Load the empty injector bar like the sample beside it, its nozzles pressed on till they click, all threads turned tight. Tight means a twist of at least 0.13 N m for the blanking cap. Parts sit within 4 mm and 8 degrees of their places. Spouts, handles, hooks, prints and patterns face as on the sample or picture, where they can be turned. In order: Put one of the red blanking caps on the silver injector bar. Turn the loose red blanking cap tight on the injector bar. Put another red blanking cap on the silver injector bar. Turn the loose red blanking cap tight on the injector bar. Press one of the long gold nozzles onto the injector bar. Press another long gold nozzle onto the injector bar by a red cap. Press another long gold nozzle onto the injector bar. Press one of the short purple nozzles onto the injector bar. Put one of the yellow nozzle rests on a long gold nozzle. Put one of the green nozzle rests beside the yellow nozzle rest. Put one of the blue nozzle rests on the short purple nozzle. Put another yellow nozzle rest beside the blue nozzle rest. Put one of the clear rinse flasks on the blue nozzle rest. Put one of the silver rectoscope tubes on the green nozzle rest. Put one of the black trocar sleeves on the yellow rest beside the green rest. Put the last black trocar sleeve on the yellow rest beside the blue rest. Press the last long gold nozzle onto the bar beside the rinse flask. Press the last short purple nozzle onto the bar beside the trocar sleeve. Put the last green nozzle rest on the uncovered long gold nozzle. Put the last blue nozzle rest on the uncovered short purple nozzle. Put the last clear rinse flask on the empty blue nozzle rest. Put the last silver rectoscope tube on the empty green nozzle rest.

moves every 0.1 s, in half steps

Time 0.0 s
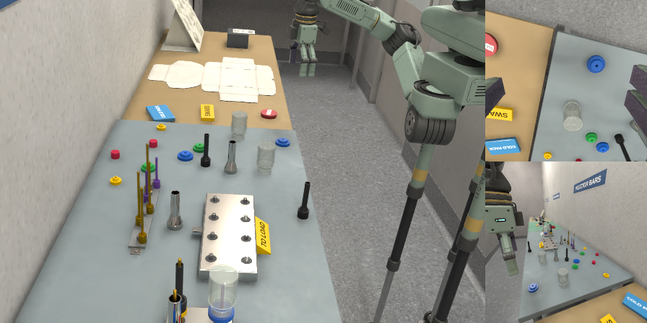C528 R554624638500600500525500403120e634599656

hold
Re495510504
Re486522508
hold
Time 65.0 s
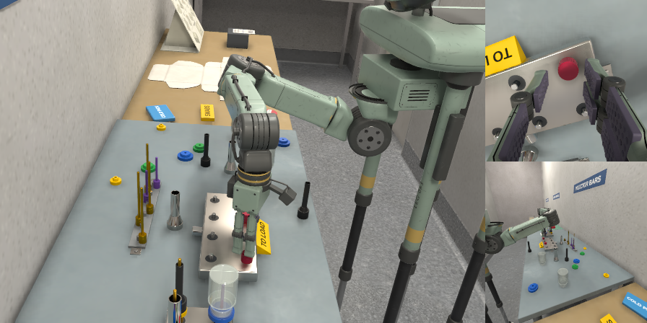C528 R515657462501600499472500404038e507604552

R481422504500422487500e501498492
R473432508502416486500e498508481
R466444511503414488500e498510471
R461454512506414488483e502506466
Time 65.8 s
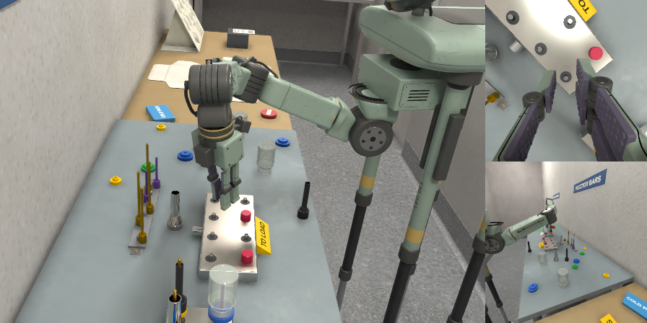C528 R500635466513598516581499441022e510601541

R448482517512414496500e534440472
R445486516512414499500e530450477
R442492516513414500500e521470482
R441494514514412502500e510486490
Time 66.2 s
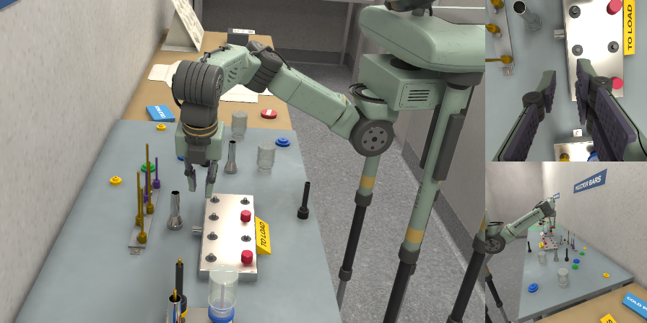C528 R488632470500596530600500500021e516591536

R439496516512412503500
R438498517512412506500
R433500518512414509500
R430498517512416509500e495494544
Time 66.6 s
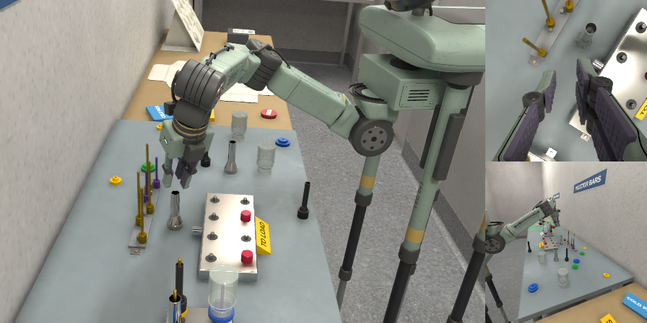C528 R476632473480593532585500553021e515591540

R426498518509422508500e495494554
R430500517507432510500e489506556
R447504512503452508500e486516545
R463506508501470504500e487520530
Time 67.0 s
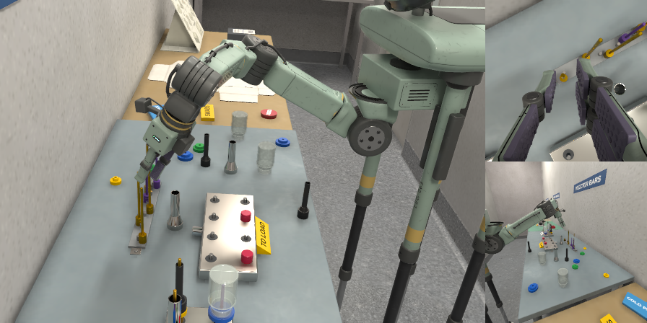C528 R460632477459589520543499590021e513592550

R481504504500486503500e491516514
hold
R500500500500500500500
hold
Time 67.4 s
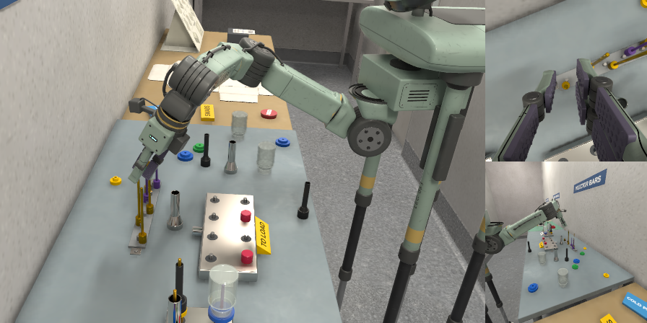C528 R458632478457588518537500593021e512594552

R500504500
R500522500
R500542500
R498564501
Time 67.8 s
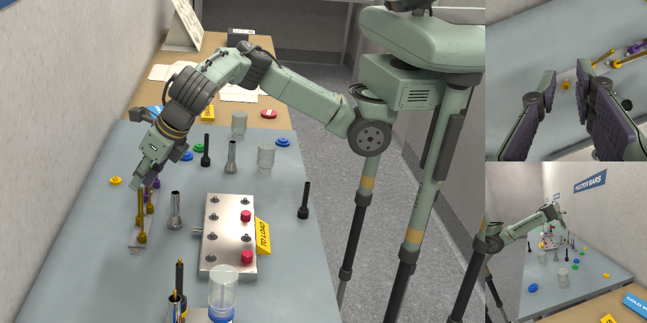C528 R458638478457588518537500593021e511596552

R500578500e486530511
R500588500e486532511
R500582500
R500574500
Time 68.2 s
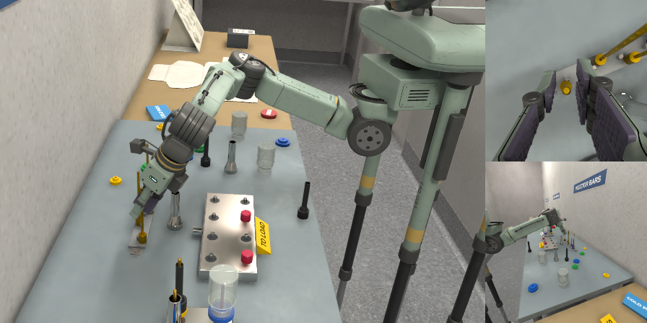C528 R458656478457588518537500593021e508603554

R500560500
R500544500
R500528500
R500514500
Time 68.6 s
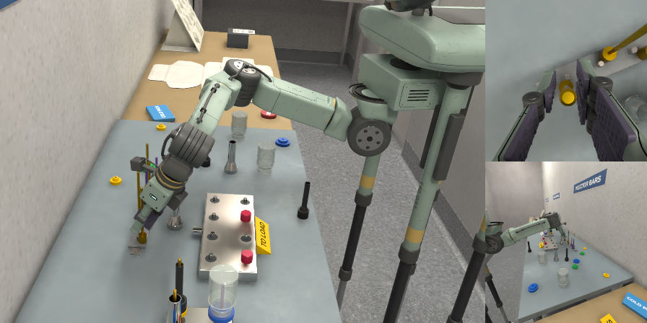C528 R458664478457588518537500593021e506609555

hold
hold
hold
R500500500500500500478
hold
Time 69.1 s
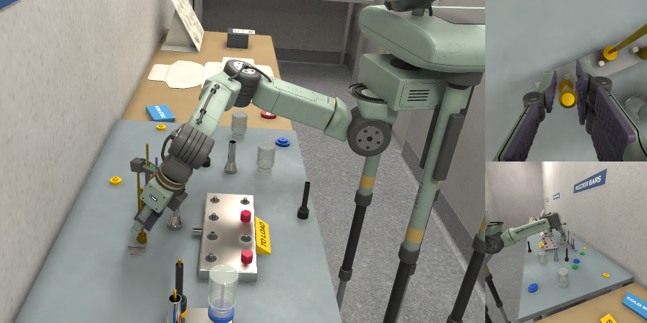C528 R458665478457588518537500593018e506609555

hold
hold
hold
hold
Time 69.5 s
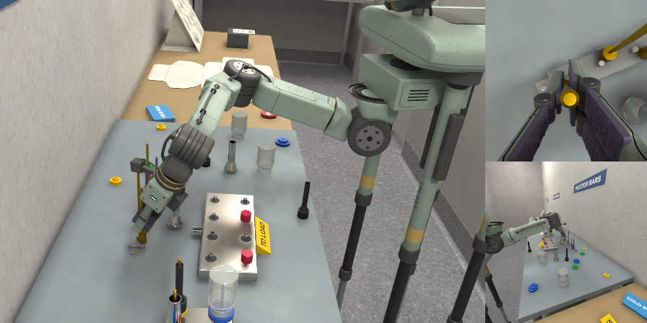C528 R458665478457588518537500593004e506609555

hold
hold
hold
hold
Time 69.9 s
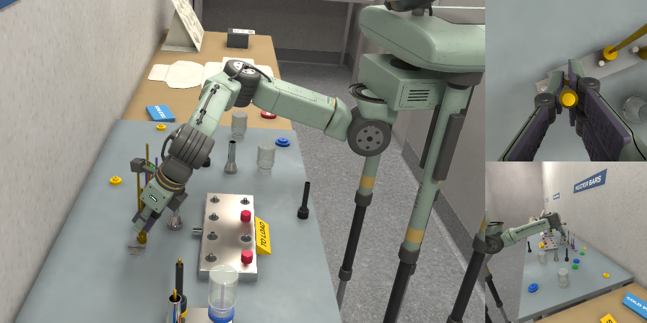C528 R458665478457588518537500593004e506609555

R500476500e506482501
R506456498500498500500e510472500
R535454486500492500500
R564468472500484500500
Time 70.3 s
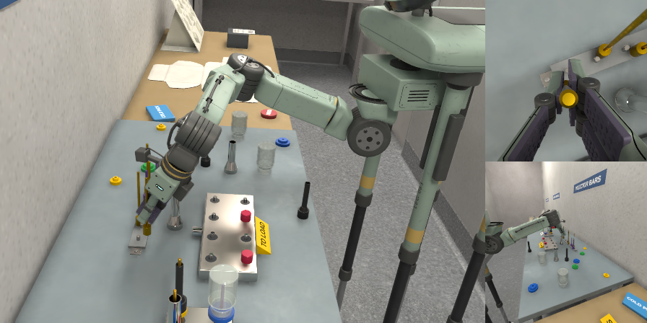C528 R463657476456588516534500594004e507605555

R587480462500476500500
R594488459500470500500e506482498
R594494459500468500500e506484495
R590498460502468499500e504490489
